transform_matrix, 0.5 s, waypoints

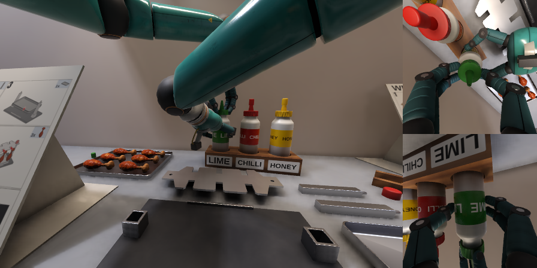R 571 270 106, 89 8 -46, -8 100 2, 50, tips 0 -34 145, 12 34 146, -12 34 147. L 580 271 185, 0 0 -100, -97 24 0, 35, tips 0 27 145, 12 -25 146, -12 -24 146. Base. Head 37 11. Camera 179 56 190, 79 59 -19, 60 -80 0
right matrix: -0.457 -0.078 0.886 0.571 -0.021 0.997 0.077 0.270 -0.889 0.016 -0.457 0.106; gripper: 0.050; thumb: 0.000 -0.034 0.145; index: 0.012 0.034 0.146; middle: -0.012 0.034 0.147
left matrix: -0.244 -0.970 -0.004 0.580 -0.970 0.244 -0.004 0.271 0.005 0.003 -1.000 0.185; gripper: 0.035; thumb: 0.000 0.027 0.145; index: 0.012 -0.025 0.146; middle: -0.012 -0.024 0.146
base: 0.000 0.000 0.000
head: 0.640 0.191

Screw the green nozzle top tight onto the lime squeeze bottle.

right matrix: -0.457 -0.079 0.886 0.570 -0.023 0.997 0.077 0.269 -0.889 0.015 -0.458 0.106; gripper: 0.036; thumb: 0.000 -0.018 0.141; index: 0.012 0.021 0.144; middle: -0.012 0.020 0.144
left matrix: 0.211 -0.977 -0.002 0.579 -0.977 -0.211 -0.005 0.270 0.004 0.003 -1.000 0.181; gripper: 0.046; thumb: 0.000 0.033 0.145; index: 0.012 -0.030 0.146; middle: -0.012 -0.030 0.146
